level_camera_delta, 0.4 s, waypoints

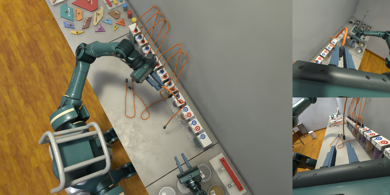R 221 1203 37, -41 15 90, 91 1 41, 30. L 88 883 317, 68 51 -53, -61 0 -79, 13. Base. Camera 1429, 4 96 29, 100 -4 0

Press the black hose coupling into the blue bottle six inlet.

R500500500 L500500500500500500487
